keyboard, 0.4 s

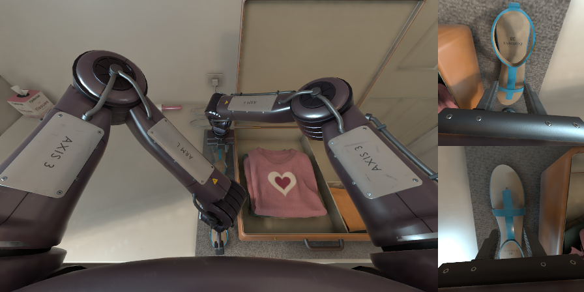R 6 608 456, 0 99 10, 100 0 5, 45. L -1 609 181, 1 95 31, -100 0 5, 44. Base. Head 0 52. Camera 689, 0 79 62, 100 0 0

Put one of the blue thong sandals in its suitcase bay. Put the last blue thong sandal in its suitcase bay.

R> a1 f10 w1 x3 L> a1 f10 w2 k2 x3
